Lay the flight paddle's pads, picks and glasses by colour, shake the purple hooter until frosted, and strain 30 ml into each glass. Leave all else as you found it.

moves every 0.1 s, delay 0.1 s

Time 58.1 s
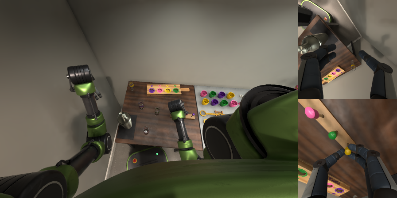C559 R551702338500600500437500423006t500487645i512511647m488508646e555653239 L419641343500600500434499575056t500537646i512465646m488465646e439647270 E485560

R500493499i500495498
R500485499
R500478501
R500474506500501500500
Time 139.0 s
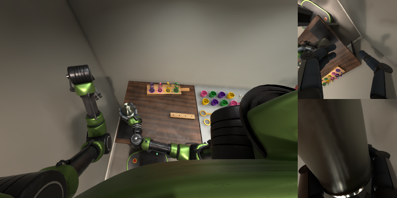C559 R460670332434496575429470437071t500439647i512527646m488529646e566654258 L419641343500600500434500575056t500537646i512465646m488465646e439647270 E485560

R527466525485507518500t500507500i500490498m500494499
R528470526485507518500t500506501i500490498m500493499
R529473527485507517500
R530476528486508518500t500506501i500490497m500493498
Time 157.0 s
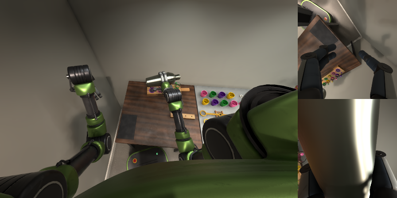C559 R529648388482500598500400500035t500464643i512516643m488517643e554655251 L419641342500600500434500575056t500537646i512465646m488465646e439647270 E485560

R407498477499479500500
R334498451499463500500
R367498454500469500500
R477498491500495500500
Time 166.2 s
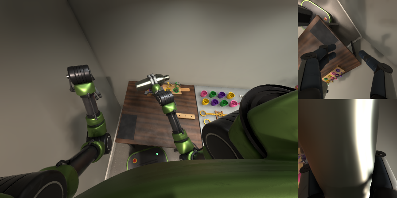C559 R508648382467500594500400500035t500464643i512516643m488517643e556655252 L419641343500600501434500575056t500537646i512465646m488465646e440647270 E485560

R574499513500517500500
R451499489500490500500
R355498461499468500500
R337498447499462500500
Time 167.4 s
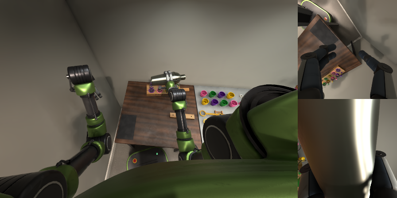C560 R524649387478500598501400500035t500464643i512516643m488517643e551655250 L418640342499600500434499575056t500537646i512465646m488465646e438647270 E485560

R430498474500484499500
R549499516500511500500
R645499540499533500500
R668499536499537500500
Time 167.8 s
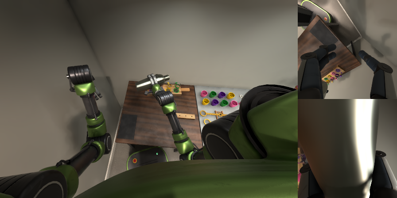C559 R509648382467500594500400500035t500464643i512516643m488517643e556655252 L419641343500600501434500575056t500537646i512465646m488465646e440647270 E485560

R573499513499516500500
R451498489500489500500
R355498462500468500500
R337498447500463500500
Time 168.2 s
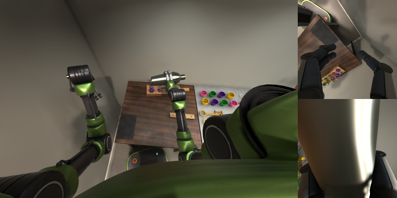C560 R524649387478500598500400500035t500464643i512516643m488517643e551655250 L418640342499600500434499575056t500537646i512465646m488465646e438647270 E485560

R430498474499484500500
R549498515499511500500
R645499540499532500500
R668499536500537500500
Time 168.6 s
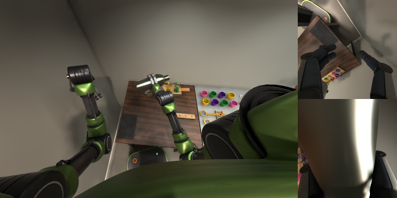C559 R509648382467500594500400500035t500464643i512516643m488517643e556655252 L419641343500600500434500575056t500537646i512465646m488465646e440647270 E485560

R573499513500516500500
R450499489500489500500
R355498461499468500500
R337498447499463499500
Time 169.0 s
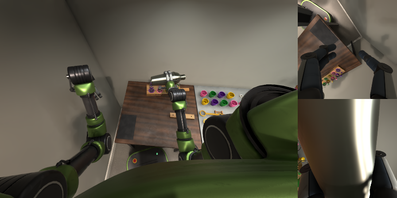C560 R524649387478500598501400500035t500464643i512516643m488517643e551655250 L418640342499600500434499575056t500537646i512465646m488465646e438647270 E485560

R430498474500484499500
R549498516500511500500
R645499540500532500500
R668499536499537500500
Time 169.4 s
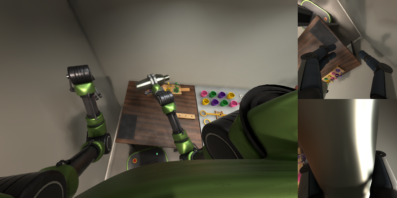C559 R509648382467500594500400500035t500464643i512516643m488517643e556655252 L419641343500600500434500575056t500537646i512465646m488465646e440647270 E485560

R574499513499516500500
R451498489499490500500
R355498462500468500500
R336498447500463500500
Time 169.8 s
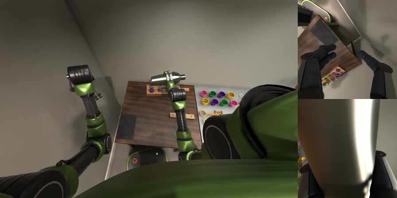C560 R524649387478500598501400500035t500464643i512516643m488517643e551655250 L418640342499600500434499575056t500537646i512465646m488465646e438647270 E485560

R430498474500484499500
R549498515499511500500
R645499540499532500500
R668499536499537500500
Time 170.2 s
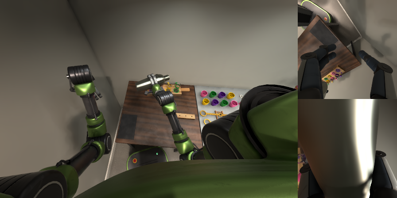C559 R509648382467500594500400500035t500464643i512516643m488517643e556655252 L419641343500600501434500575056t500537646i512465646m488465646e440647270 E485560

R574499513500516500500
R451499489500489500500
R355498462500468500500
R337498447500463500500
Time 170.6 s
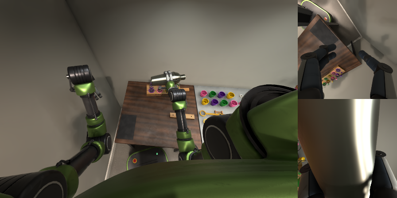C560 R524649387478500598501400500035t500464643i512516643m488517643e551655250 L418640342499600500434499575056t500537646i512465646m488465646e438647270 E485560

R430498474500484499500
R549499516499511499500m500470486
R645499540499533500500
R668499536499537500500
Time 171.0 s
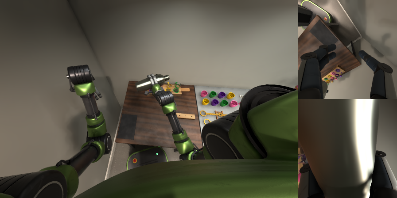C559 R509648382467500594499400500035t500464643i512516643m488517643e556655252 L419641343500600501434500575056t500537646i512465646m488465646e440647270 E485560

R574499513499516500500
R461498493500492500500
R416498486500483500500
R436497489
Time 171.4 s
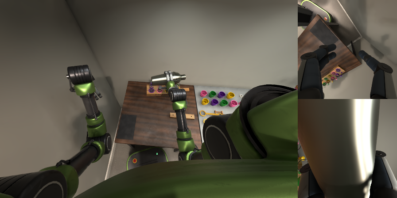C560 R526649387480500598500400500035t500464643i512516643m488517643e551655250 L418640342499600500434499575056t500537646i512465646m488465646e438647270 E485560

R474498494
hold
hold
hold
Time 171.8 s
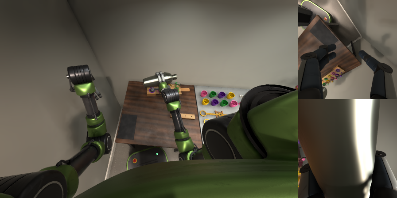C559 R516649385473500596500400500035t500464643i512516643m488517643e554655252 L419641342500600500434500575056t500537646i512465646m488465646e440647270 E485560

hold
R439498474499485500500
R397498456499475500500
R451498478500488500500
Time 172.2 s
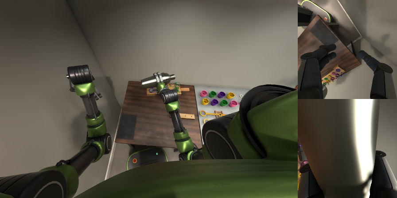C559 R507649382466500594500400500035t500464643i512516643m488517643e554655251 L419640342500600500434499575056t500537646i512465646m488465646e439647270 E485560

R554498517500513500500
R645499541500533499500
R667499537499538500500
R573500513499517500500
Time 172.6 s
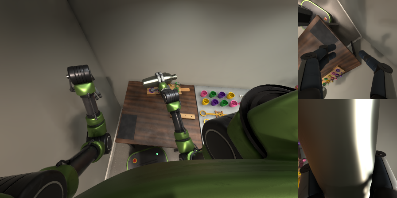C559 R523648387477500597500400500035t500464643i512516643m488517643e554655251 L419641342500600500434500575056t500537646i512465646m488465646e440647270 E485560

R451499489499489500500
R356498461500468500500
R338498446500462500500
R430498473500484500500
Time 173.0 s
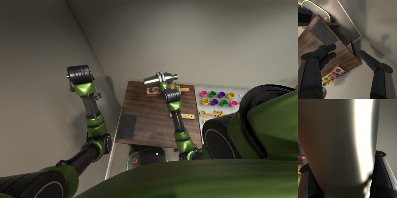C559 R510648383468500595500400500035t500464643i512516643m488517643e553655251 L419640342499600500434499575056t500537646i512465646m488465646e439647270 E485560

R548499516499511499500
R645499541499533499500
R668499537499537500500
R574499513500516500500
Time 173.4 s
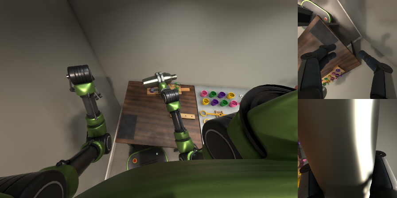C559 R523648387477500597499400500035t500464643i512516643m488517643e554655251 L419641342500600500434500575056t500537646i512465646m488465646e440647270 E485560

R451498489500489500500
R355498461500468500500
R337498446500463500500
R430499473499484500500
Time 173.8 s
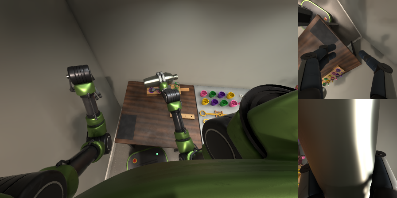C559 R510648383468500595500400500035t500464643i512516643m488517643e553655251 L419640342500600500434499575056t500537646i512465646m488465646e439647270 E485560

R549499516499511500500
R645499541499532500500
R668499537500537500500
R573499513500516500500
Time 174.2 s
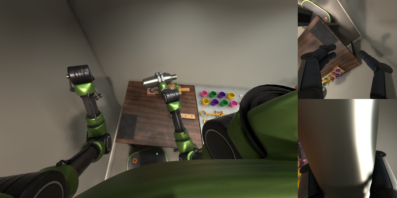C559 R523648387477500597500400500035t500464643i512516643m488517643e554655251 L419641342500600500434500575056t500537646i512465646m488465646e440647270 E485560

R450498489500489500500
R355498461499468500500
R337498446499463499500
R430498473499484499500
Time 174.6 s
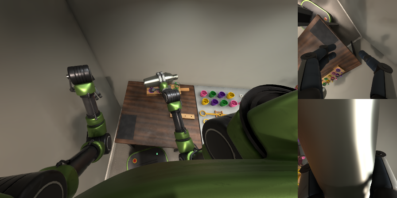C559 R510648383468500595500400500035t500464643i512516643m488517643e553655251 L419640342500600500434499575056t500537646i512465646m488465646e439647270 E485560

R548498515500511500500
R645499540500532500500
R668500537500537500500
R573500514499516500500
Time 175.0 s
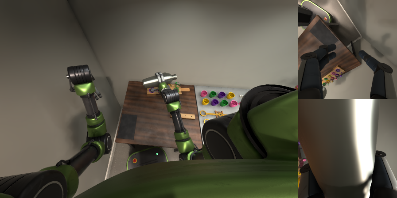C559 R523648386477500597500400500035t500464643i512516643m488517643e554655251 L419641342500600500434500575056t500537646i512465646m488465646e440647270 E485560

R450499489499489500500
R355497461499468500500
R337497446500463500500
R430498474500484500500
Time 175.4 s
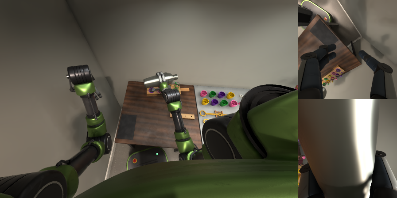C559 R510649383468500595500400500035t500464643i512516643m488517643e553655251 L419640342500600500434499575056t500537646i512465646m488465646e439647270 E485560

R548499516500511500500
R645499540499532500500
R668499537499537500500
R574499513499516500500
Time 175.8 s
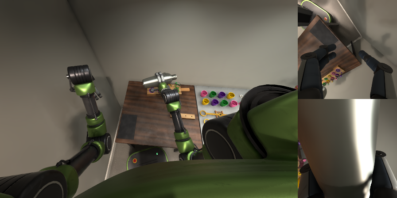C559 R523648386477500597500400500035t500464643i512516643m488517643e554655251 L419641342500600500434500575056t500537646i512465646m488465646e440647270 E485560

R450498489500489500500
R355498461500468500500
R336498446500463500500
R430498474500484499500
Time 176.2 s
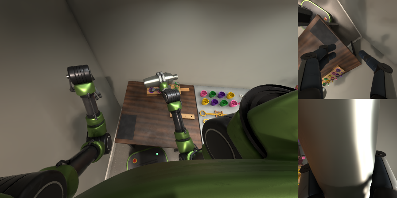C559 R510648383468500595501400500035t500464643i512516643m488517643e553655251 L419640342500600500434499575056t500537646i512465646m488465646e439647270 E485560

R549499516499511499500
R645499540499532500500
R668499537499537500500
R573499513500516500500
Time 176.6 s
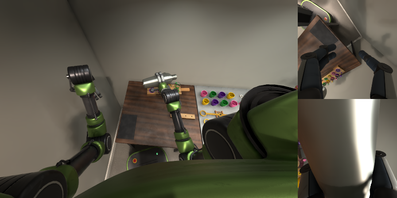C559 R523648386477500597500400500035t500464643i512516643m488517643e554655251 L419641342500600500434500575056t500537646i512465646m488465646e440647270 E485560

R450498489500489500500
R355498461500468500500
R337497446500463500500
R430498474499484499500
